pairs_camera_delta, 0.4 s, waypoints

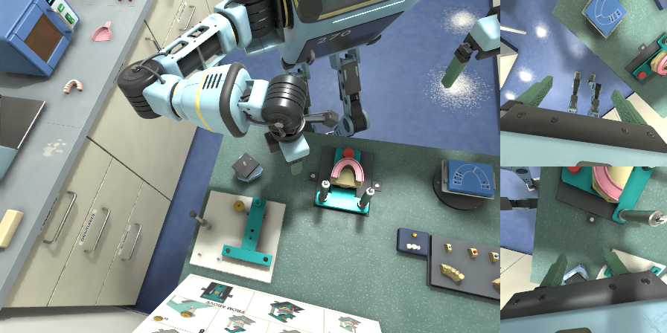R 92 -23 702, 16 41 90, 32 84 -44, 65. L 440 -183 582, 15 40 90, -96 28 4, 110. Base. Camera 733, -15 -40 -90

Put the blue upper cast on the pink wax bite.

R: position x=-110 y=-3 z=+20 rotation rx=-3.9 ry=-10.6 rz=-23.6 grip=+5 | L: position x=+0 y=+0 z=+0 | base forward=+0 left=+0 turn_left=+0.0
